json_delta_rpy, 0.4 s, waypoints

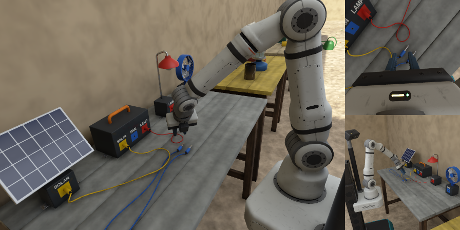R 481 156 102, 43 -27 -86, -55 -84 -1, 30. Base. Camera -68 696 581, 65 -60 -46, -71 -70 -8

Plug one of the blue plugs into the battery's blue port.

{"arm": {"position": {"x": -12.4, "y": 20.8, "z": -5.2}, "rotation": {"roll": 0.2, "pitch": 0.1, "yaw": -28.4}}, "base": {"forward": -0.1, "left": 0.0, "turn_left": 0.0}}
